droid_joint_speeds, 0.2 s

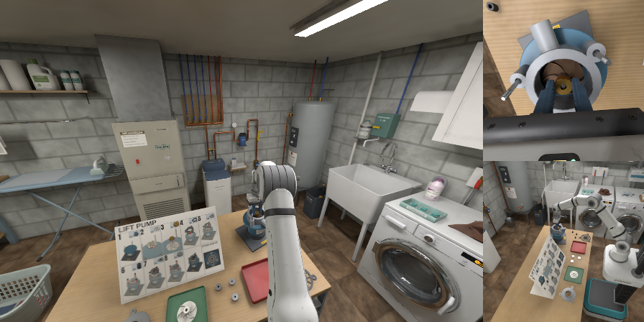R joints 17 42 79 0 58 164, 665 -186 166, 0 0 -100, 2 100 0, 25. Torso joints 592. Base. Camera 12 121 780, 87 -29 -39, -32 -95 0

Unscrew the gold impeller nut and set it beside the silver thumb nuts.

[0.00, -0.01, -0.01, 0.00, 0.02, -1.97, 1.00, 0.000, 0.000, 0.000, 0.00]
